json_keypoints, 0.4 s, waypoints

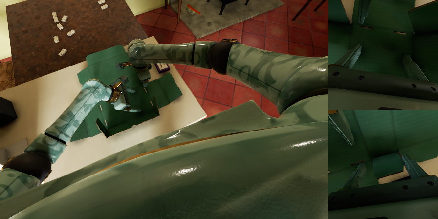R 536 -76 44, 26 2 -97, 96 5 26, 88. L 431 -7 18, -2 -59 -81, -100 4 0, 99. Base. Camera 98 -21 628, 36 -14 -92, -38 -93 0
{"right": {"points": [504.5, -78.1, 159.6, 483.8, -78.4, 29.7, 587.7, -73.0, 57.8]}, "left": {"points": [433.5, 63.1, 115.3, 371.3, -5.1, 18.0, 490.6, -9.5, 18.2]}, "base": [0.0, 0.0, 0.000]}

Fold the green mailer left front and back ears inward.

{"right": {"points": [486.3, -78.2, 178.0, 464.0, -79.2, 48.4, 568.1, -73.6, 75.1]}, "left": {"points": [430.3, 61.8, 99.1, 368.6, -3.6, -0.4, 488.3, -8.2, 0.6]}, "base": [0.1, -0.4, 0.000]}
